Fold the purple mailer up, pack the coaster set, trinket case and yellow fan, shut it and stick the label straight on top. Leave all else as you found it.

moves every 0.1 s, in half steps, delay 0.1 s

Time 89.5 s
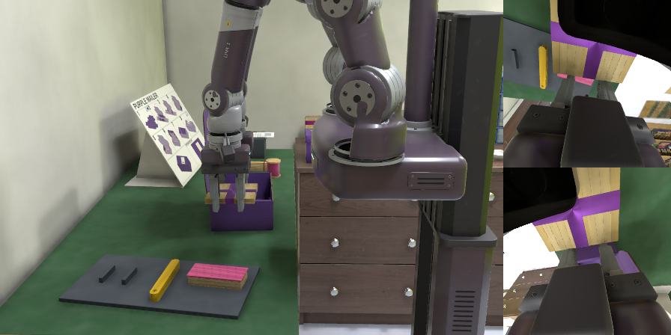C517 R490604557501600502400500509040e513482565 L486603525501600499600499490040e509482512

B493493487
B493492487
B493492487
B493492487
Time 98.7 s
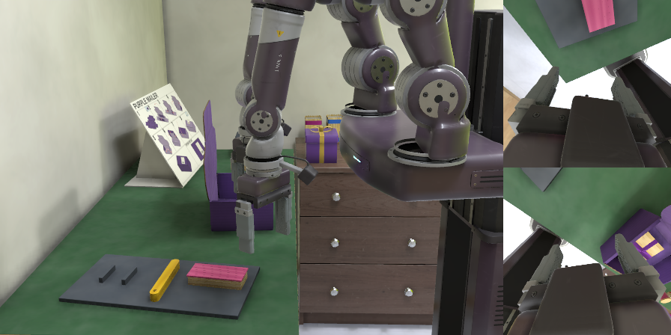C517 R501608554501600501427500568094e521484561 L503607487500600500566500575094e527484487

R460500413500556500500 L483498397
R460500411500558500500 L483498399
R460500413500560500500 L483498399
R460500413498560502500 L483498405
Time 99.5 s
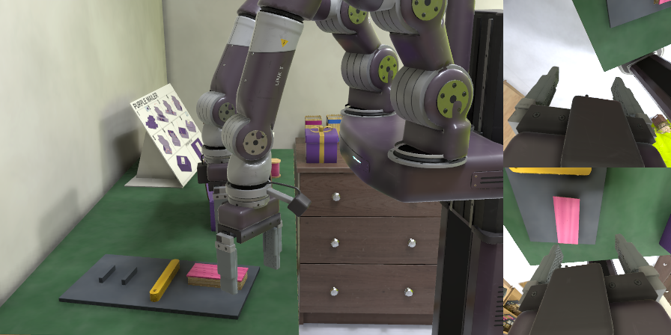C517 R483609517501600501501499600094e517495542 L497607455500600500566500575094e525487465

R476554449498536502500
R490574475498518502500
R500556494
hold
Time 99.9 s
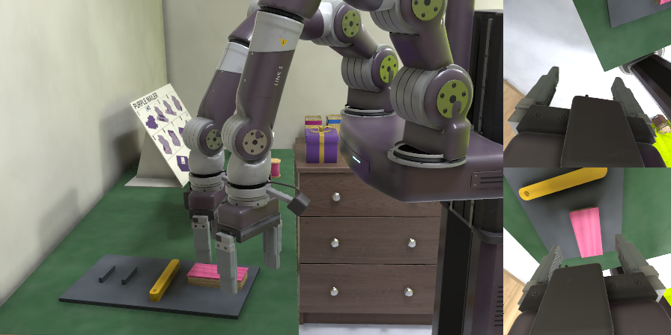C517 R479621508502600501523498597094e512508535 L496607455500600500566500575094e525487466

hold
hold
hold
hold
hold
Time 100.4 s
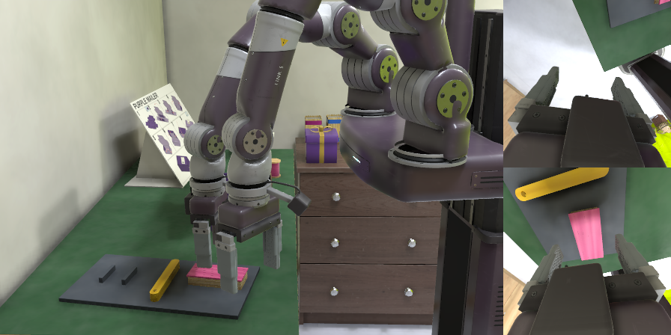C517 R479622508501600500523499597094e512510534 L497607455500600500566500575094e525487466

R500498502
hold
R500498502
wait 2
R508522503500500500488
R514542505500500500484
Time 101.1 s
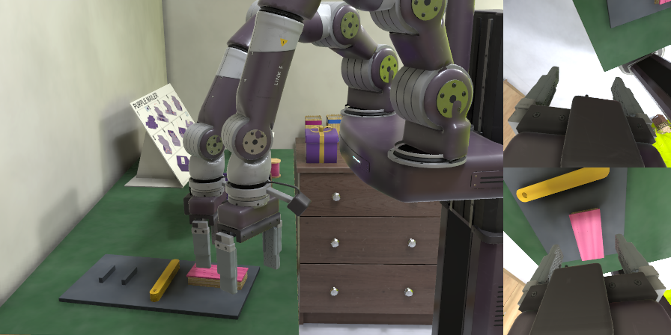C517 R479624508501600500523499597092e511511534 L497607455500600500566500575094e525487466

R514548505
R508538501
R506534502
R504528502498500500460
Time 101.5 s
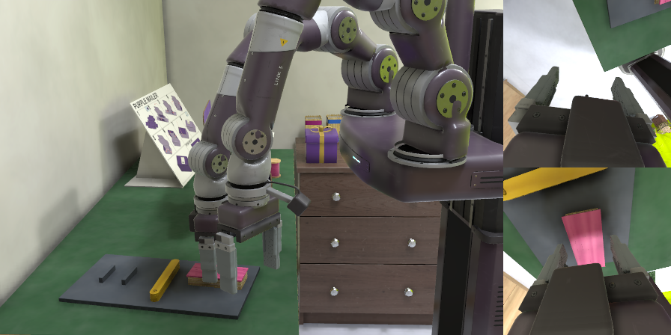C517 R481633508502600501523499597078e510518532 L497607455500600500566500575094e525487466

R502516502498500500460
R500506504500500502460
R500506504500500500490
R500506504500500500490
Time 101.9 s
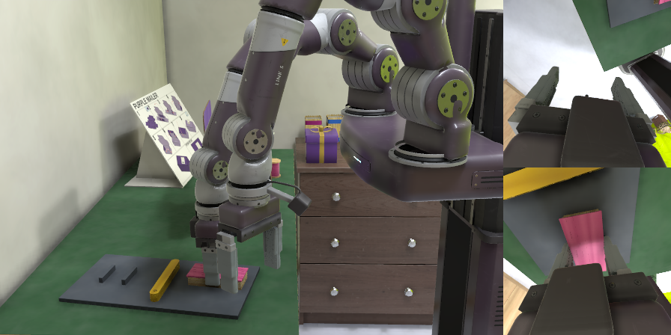C517 R481634508501600500523499597054e510519532 L497607455500600500566501575094e525487465

R500506504500500500490
R502504504
R502494504
R502480504
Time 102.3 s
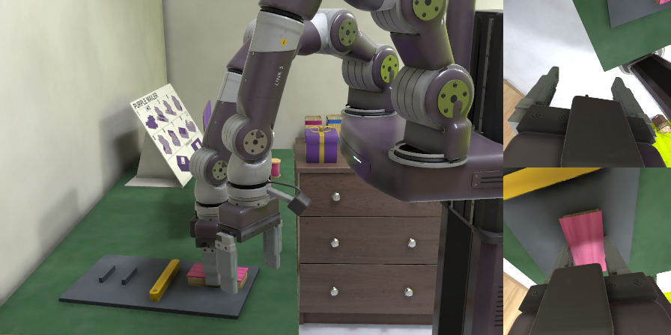C517 R481634508502600500524499597054e510519532 L497607455500600500566500575094e525487465

R500448502
R502422504
R507406516500492500500
R512408531500482500500 L498498506500502500500
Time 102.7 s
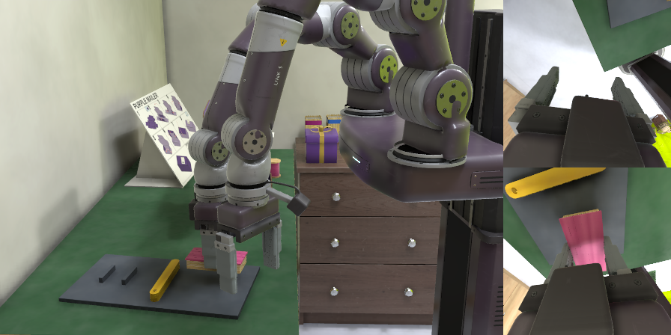C517 R481623509501600500523500597054e512511534 L497607455500600500566500575094e525487466

R520430561500468500500 L472498534500518500500
R526460586502454498500 L446500566500536500500
R529480602502448498500 L433500581500546500500
R531488604502446498500 L432502583500548502500
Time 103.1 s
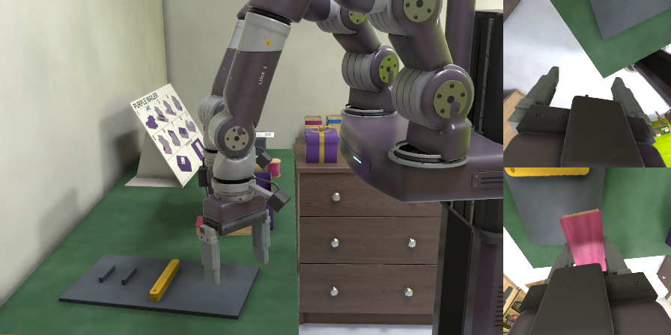C517 R485611522501600500497500600054e516496542 L489607464500600500578500563094e522488470

R535492606502444500500 L432500583500548502500
R535492604502442500500 L434500583502546502500
R535492604502444500500 L434500583502546502500
R533492604502444500500 L432502583502548502500
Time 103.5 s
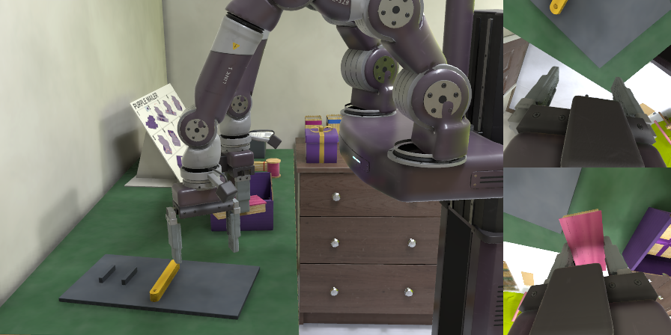C517 R492609543501600500457500590054e518489554 L475607481500600500594500533094e515492481

R533492606502444500500 L430502583502548502500
R533492598502446500500 L430502583502548502500
R522494563502466500500 L433510581502546502500
R510496523 L439522572502542502500
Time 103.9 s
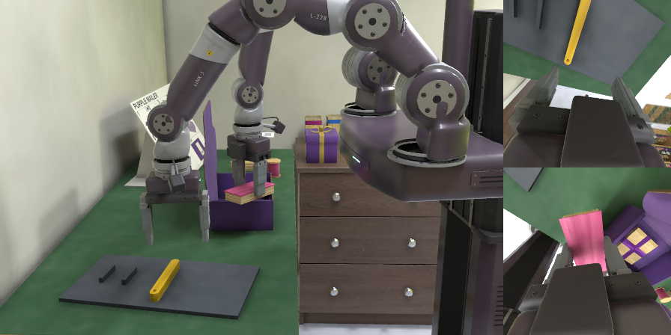C517 R498608564500600500426500568054e520485567 L460608498500600500600500499094e509500491

L457554549502530502500
L478578526502516502500
L495560508
L500520502
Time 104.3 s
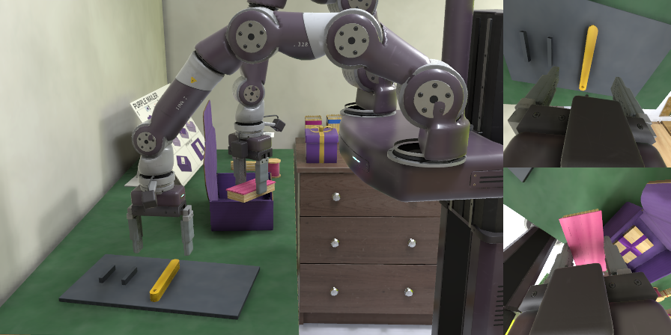C517 R499608565500600501425500566054e520484568 L453620508501600500598499480094e502514497

hold
hold
hold
hold
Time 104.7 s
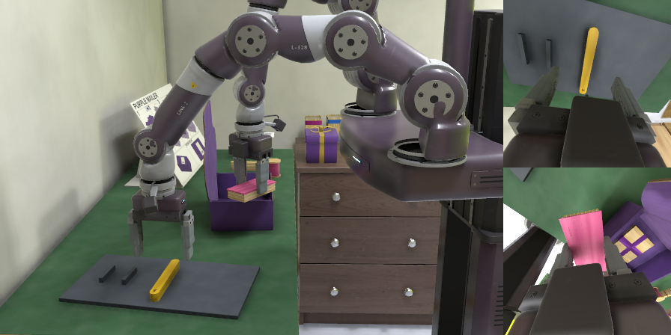C517 R499607565500600501425500566054e520484569 L453621508500600501598501480094e502516498

hold
L502498498
R502498498
L502498498
hold
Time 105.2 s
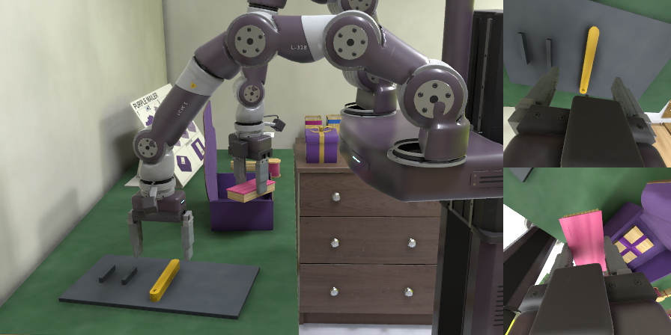C517 R499607565500600501425500566054e520484568 L452621508500600501598501480094e502515498

hold
L502516498500500500467
L502534496500500500460
L502542494500500500460
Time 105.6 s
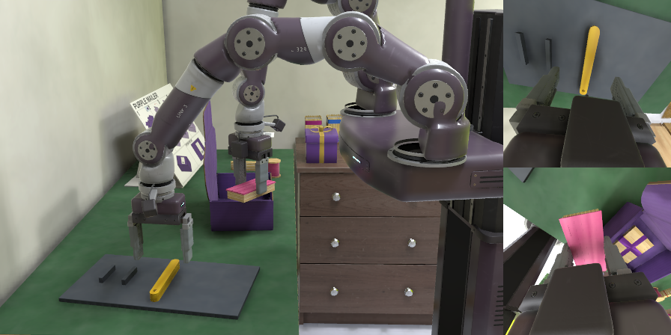C517 R499607565500600501425500566054e520484568 L452624507500600501598500480076e502517497

L500540496500500500475
L502540498
L502538500500500502464
L502522500
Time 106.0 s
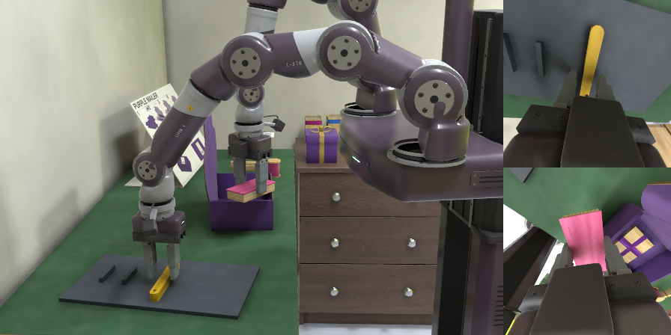C517 R499607565500600501425500566054e520484568 L452633507500600501598500480021e500524497

L502510500
hold
hold
hold
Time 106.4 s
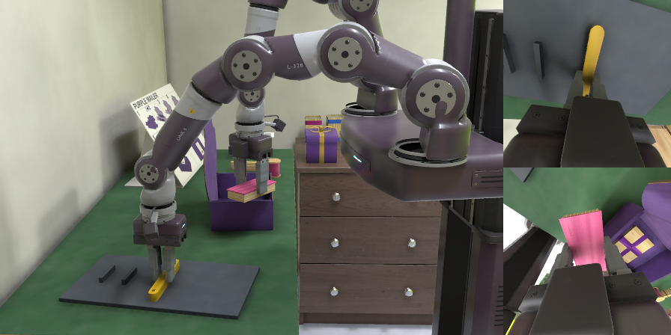C517 R499607565500600501425500566054e520484568 L452633507499600501598501480017e499526497

hold
L502500500
L504482500
L508448497
L516412497500498500500
L536400496498490498500
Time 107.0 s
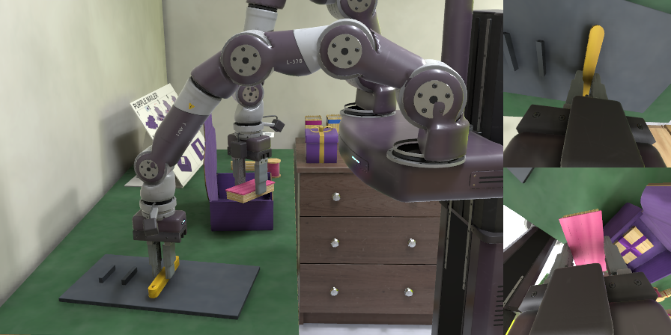C517 R498608565501600501425500566054e520484568 L452629506499600501598501480017e500521497

L554406492498478498500
L579432487500460498500
L601462481500446498500
L613480478500438498500
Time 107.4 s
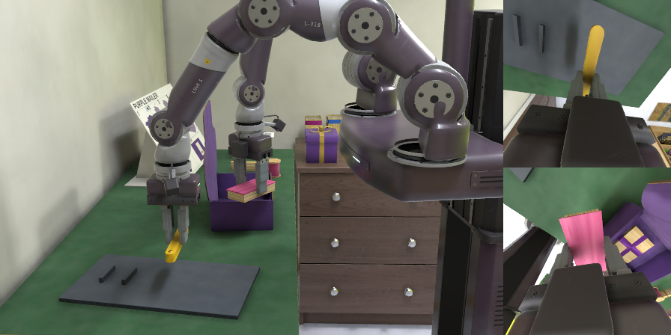C517 R499607565500600501425500566054e520484568 L465611504498600500600502502017e512498495

L615486480500434498500
L615488480500434498500
L615490480500434496500
L617490480500432496500
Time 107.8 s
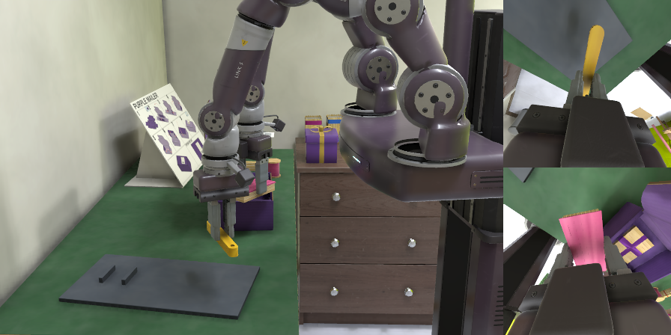C517 R499607565500600501425500566054e520484568 L489608500498600500588502547017e522488493

L609490480500436498500
L571492487500460498500
hold
hold
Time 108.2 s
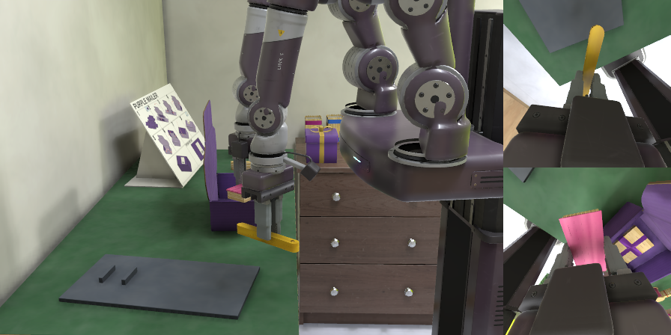C517 R499607565500600501425500566054e520484568 L506607496499600500567501574017e529484492

L500500500
hold
B497495499
B492487498
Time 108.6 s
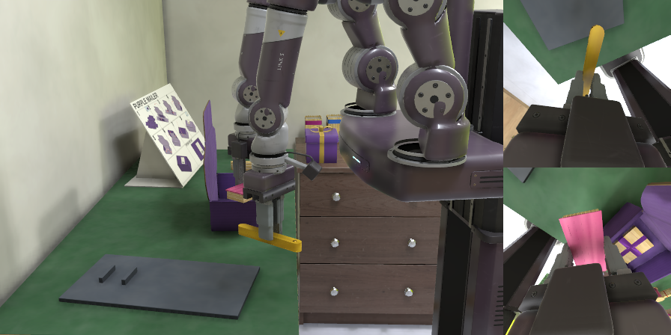C517 R498608565500600501425500566054e520484568 L506607496500600500566500575017e529484492

B486477497
B480468495
B475459494
B471452493
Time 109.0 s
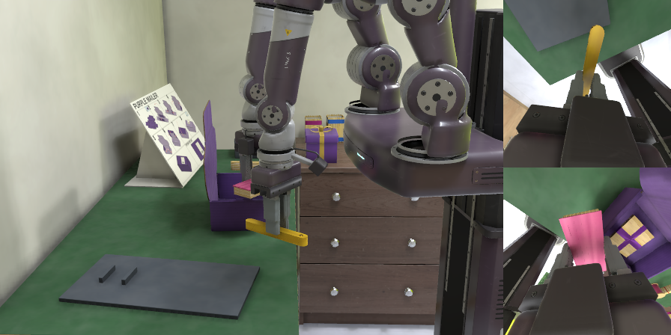C517 R504607574501600501426500567054e526484578 L510607505500600500567500574017e533483502

L502498502 B468447492
B466444491
B465442491
B464442491
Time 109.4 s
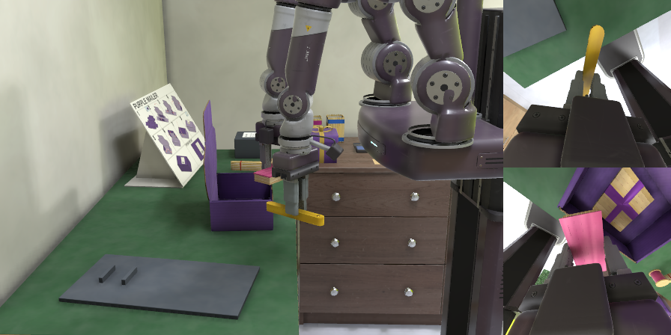C517 R517607598500600501427500569054e538484602 L522607530500600500569500573017e544484525

B464442491
B466446491
B470450492
B474457494
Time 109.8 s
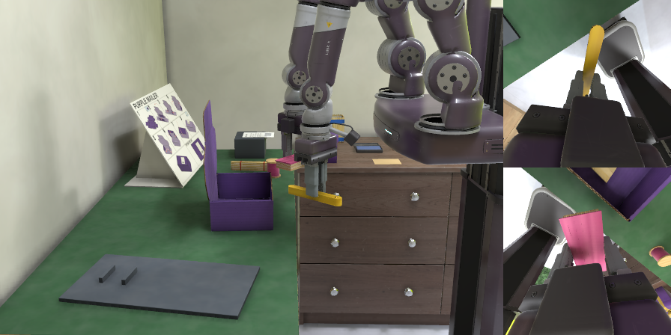C517 R534607628500600501429500571054e557484633 L537607560500600500571501571017e560484556

B479465495
L499500494 B483473496
B489482497
hold
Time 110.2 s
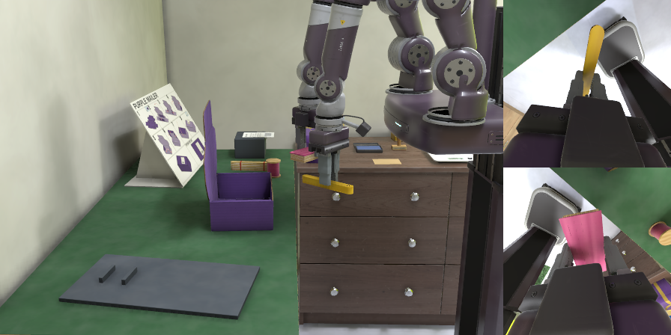C517 R543607643500600501430500572054e565484646 L545607575500600500572501570017e567484569

hold
hold
hold
hold
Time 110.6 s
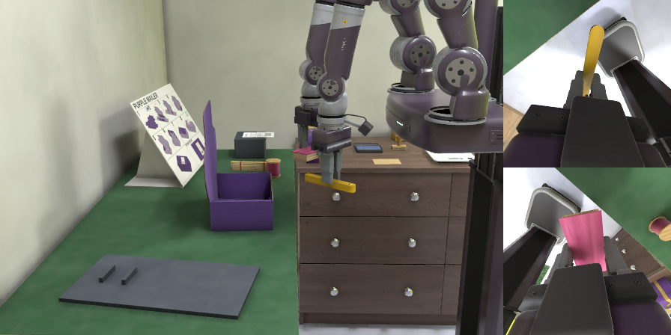C517 R543607644501600501430500572054e565484646 L545607575500600500572500570017e568484569

hold
hold
hold
hold
